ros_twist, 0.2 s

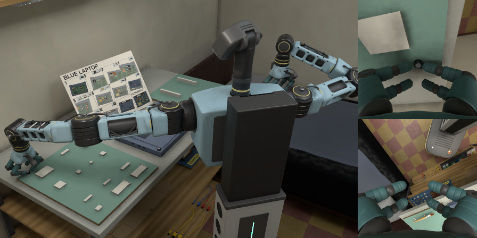R 301 -283 1037, 0 -1 -100, -25 97 -1, 34, tips 19 -25 110, 19 25 109, -19 25 109, -19 -25 110. L 270 788 833, 17 12 -98, -58 82 0, 16, tips 19 16 109, 19 -16 109, -19 -16 109, -19 16 109. Base. Camera -900 434 1740, 82 -19 -53, -23 -97 0

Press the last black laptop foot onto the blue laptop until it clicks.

right_twist: {linear: {x: 0.000, y: 0.000, z: 0.000}, angular: {x: 0.00, y: 0.00, z: 0.00}}
right_gripper: {position: 0.034}
right_thumb: {thumb_x: 0.000, thumb_y: 0.000, thumb_z: 0.000}
right_index: {index_x: 0.000, index_y: 0.000, index_z: 0.000}
right_middle: {middle_x: 0.000, middle_y: 0.000, middle_z: 0.000}
right_ring: {ring_x: 0.000, ring_y: 0.000, ring_z: 0.000}
left_twist: {linear: {x: 0.000, y: 0.000, z: 0.000}, angular: {x: 0.00, y: 0.00, z: 0.00}}
left_gripper: {position: 0.010}
left_thumb: {thumb_x: 0.000, thumb_y: -0.025, thumb_z: 0.000}
left_index: {index_x: 0.000, index_y: 0.025, index_z: 0.000}
left_middle: {middle_x: 0.000, middle_y: 0.026, middle_z: -0.001}
left_ring: {ring_x: 0.000, ring_y: -0.017, ring_z: 0.002}
cmd_vel: {linear: {x: 0.000, y: 0.000}, angular: {z: 0.00}}
